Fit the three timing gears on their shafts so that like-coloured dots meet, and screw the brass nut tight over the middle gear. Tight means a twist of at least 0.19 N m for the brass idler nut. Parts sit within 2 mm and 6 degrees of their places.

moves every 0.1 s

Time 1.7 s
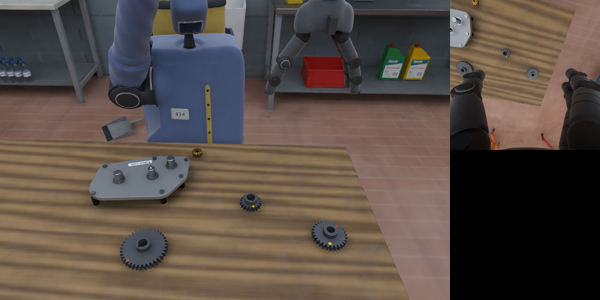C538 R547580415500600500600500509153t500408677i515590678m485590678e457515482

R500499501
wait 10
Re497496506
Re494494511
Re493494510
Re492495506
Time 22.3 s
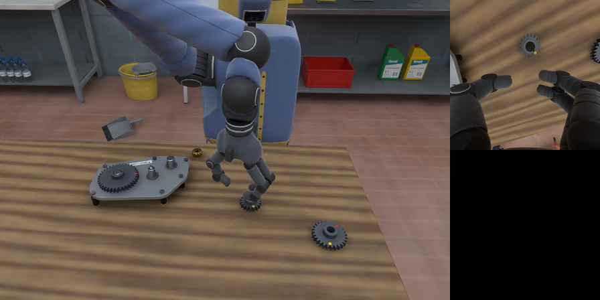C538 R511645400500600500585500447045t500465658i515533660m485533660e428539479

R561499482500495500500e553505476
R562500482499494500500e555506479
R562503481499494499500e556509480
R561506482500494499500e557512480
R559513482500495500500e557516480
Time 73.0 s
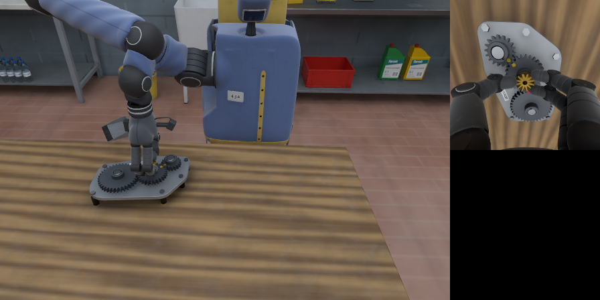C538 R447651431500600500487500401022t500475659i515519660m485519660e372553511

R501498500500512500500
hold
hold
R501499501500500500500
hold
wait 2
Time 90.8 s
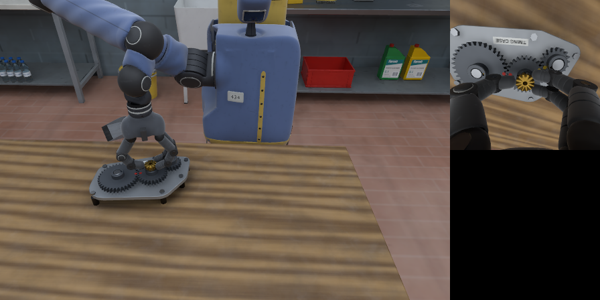C538 R447651431500600500597500524029t500472658i515522660m485524660e373552513

R501484501t500493501i500511500
R502474501t500496500m500507500e509484509
R502466501e517471517
R502459501e519471518
R501458501e515479514
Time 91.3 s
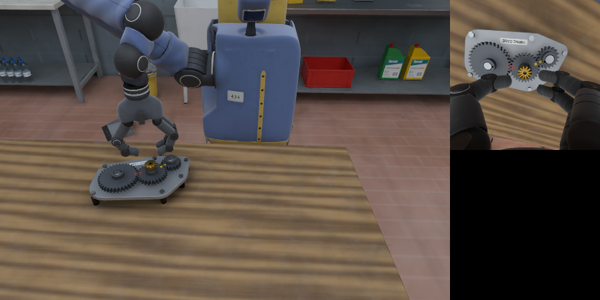C538 R447637432501600500597499524046t500465659i515533660m485533660e379541519

R501461500e513484510
R501463500
R501471501
R502480501e512487507
R501490501e510490506
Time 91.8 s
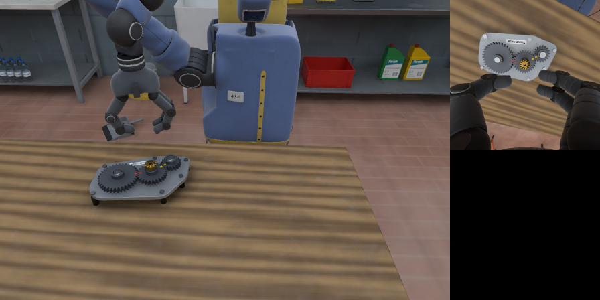C538 R447620431501600500597499524046t500465659i515533660m485533660e385533525

hold
hold
hold
hold
R502507501t500503500i500496500m500496500
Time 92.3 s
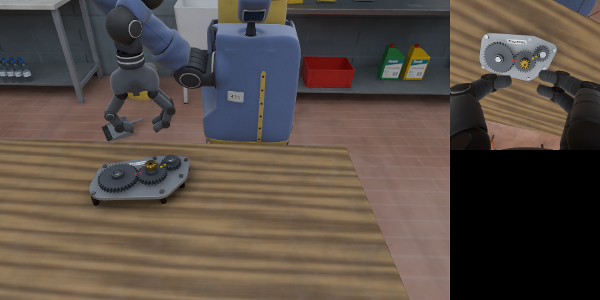C538 R447619431500600500597499524046t500465659i515533660m485533660e387532526

R502517501
R501530501t500504500
R501540501t500504499i500498499m500498499e484518488
R501546501t500500499i500499500m500499500e484520487
R501545501499500500500t500500501e485521487
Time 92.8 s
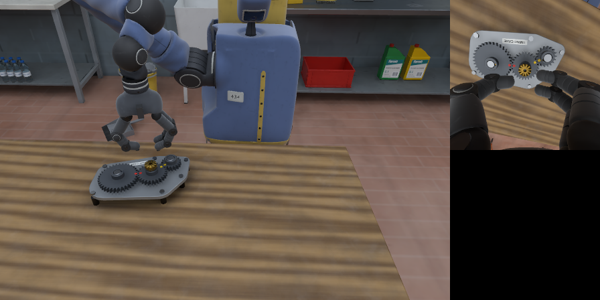C538 R447637431500600501597500524037t500470658i515529660m485529660e381539520

R501539501t500500501
R501529502
R501517502
R501508501
hold
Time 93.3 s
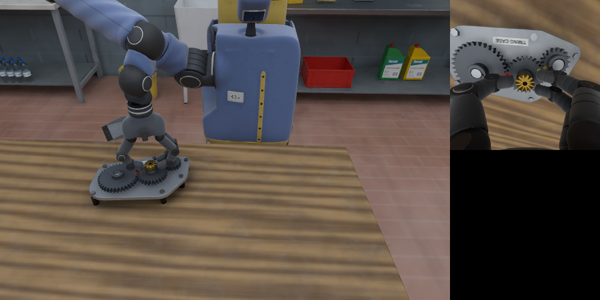C538 R447652431500600500597500524037t500470659i515529660m485529660e377546516

hold
R501499501
R501499501
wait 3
R500498501
hold
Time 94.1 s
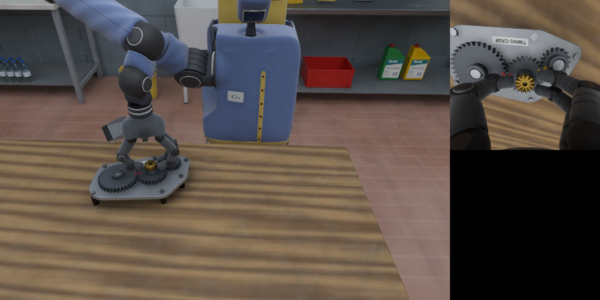C538 R447652431500600500597500524037t500470659i515529660m485529660e376546516

hold
R501499501500500501500i500501500
hold
Rt500505500i500495500m500495500
R501498501500501500500i500495500
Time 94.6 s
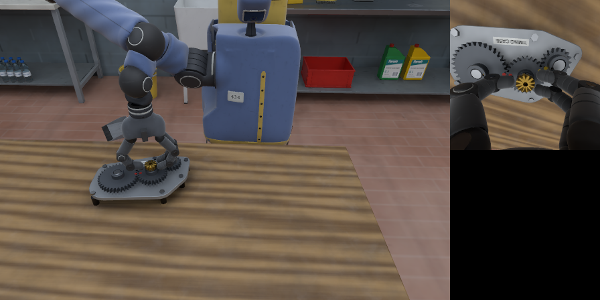C538 R446652431499600500597501524035t500471659i515528660m485528660e377546516

Ri500495500m500495500
Rt500503500i500495500m500495500
R501499500500501500500t500498499i500495500m500499500
Ri500495500m500501500
R501499501500502500500t500500499i500501500m500499500
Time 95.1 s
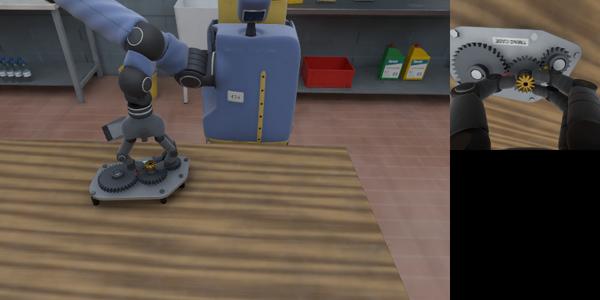C538 R446652431500600500597500522027t500473658i515521660m485524660e377546515

R501499501500503500500t500506498i500497498m500495498
R501499501500503500500t500511496i500492496m500490496
R501498501500503500500t500511496
R501498501500504500500t500509496
R501498501499504500500t500511496i500491497m500489496
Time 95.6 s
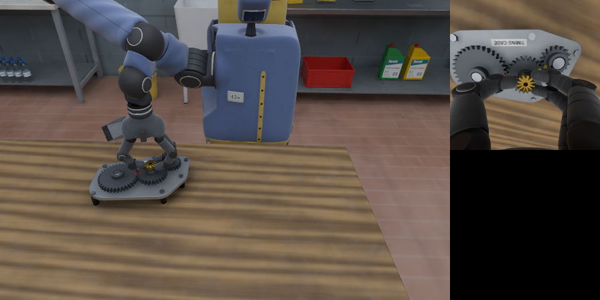C538 R446652431500600500599500516023t500476658i515519659m485522660e376546515

R501498501499505500500t500512494i500490496m500488495
R501498501500505500500t500514493i500489495m500487494e501499499
R502498501500504500500m500486494
R502498501
R501498501500502500500
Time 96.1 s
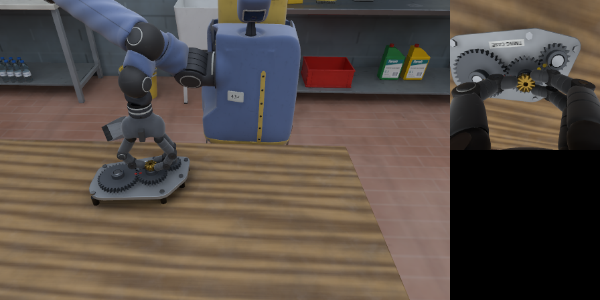C538 R446652431500600500599500510022t500476658i515519659m485522660e376546516

R501499501500500500500
hold
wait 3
R501498501t500510495i500492497m500490496
R501497501t500503499i500498499m500497499
Rt500499500i500501500m500501500
